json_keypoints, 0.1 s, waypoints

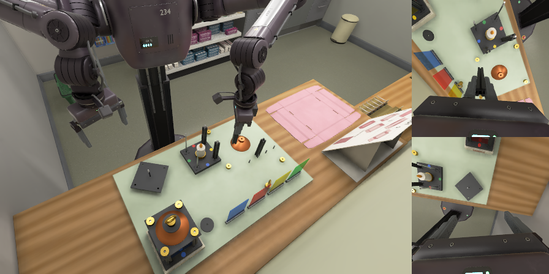R 403 -248 323, 0 0 -100, 41 -91 0, 110. L 489 164 252, 0 1 -100, -91 41 0, 16. Base. Camera 880 -174 818, -55 30 -78, 41 91 6
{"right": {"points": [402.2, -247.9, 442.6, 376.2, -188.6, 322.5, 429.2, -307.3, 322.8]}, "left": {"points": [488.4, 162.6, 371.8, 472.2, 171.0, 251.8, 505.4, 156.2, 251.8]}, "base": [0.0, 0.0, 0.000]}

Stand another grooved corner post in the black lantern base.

{"right": {"points": [403.0, -247.5, 442.7, 376.1, -188.2, 322.8, 429.0, -306.9, 322.6]}, "left": {"points": [475.6, 111.3, 383.0, 461.5, 115.1, 263.0, 490.3, 109.2, 263.0]}, "base": [0.0, -0.1, 0.000]}
